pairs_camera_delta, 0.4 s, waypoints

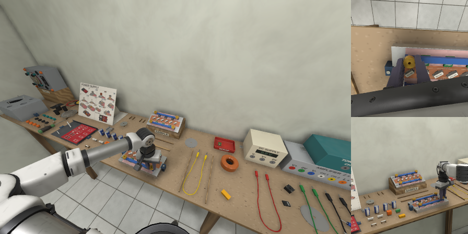R -127 265 620, 0 81 59, -100 -6 8, 22. Base. Camera 638, 0 -81 -59

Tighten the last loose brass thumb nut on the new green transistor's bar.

position x=-1 y=+0 z=+0 rotation rx=+0.0 ry=+23.1 rz=+16.8 grip=+15 | base forward=+0 left=+0 turn_left=+0.0
